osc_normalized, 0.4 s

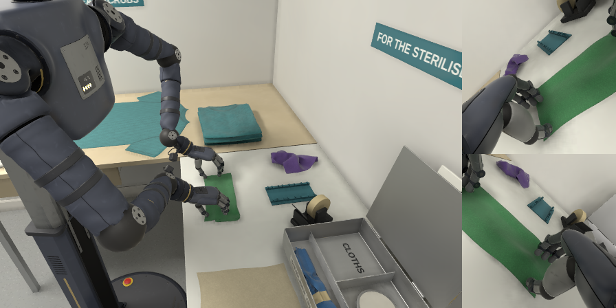R 382 88 872, 23 9 -97, 90 35 24, 41, tips 15 19 124, 21 75 126, 4 75 125, -12 76 122, -27 78 109. L 350 286 873, 24 2 -97, -97 -9 -24, 41, tips 15 -19 125, 21 -75 125, 4 -75 125, -13 -76 122, -28 -77 109. Base. Camera 496 -663 1611, -6 83 -56, 100 6 -1

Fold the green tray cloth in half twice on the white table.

[-0.008, -0.002, -0.003, 0.000, 0.000, 0.000, 0.13, 0.005, -0.006, 0.006, 0.000, 0.000, 0.000, 0.000, 0.000, 0.000, 0.000, 0.000, 0.000, 0.000, 0.000, 0.000, -0.015, 0.000, -0.006, 0.000, 0.000, 0.000, 0.11, -0.001, 0.011, -0.001, 0.000, 0.000, 0.000, 0.000, 0.000, 0.000, 0.000, 0.000, 0.000, 0.000, 0.000, 0.000, 0.000, 0.000, 0.000]
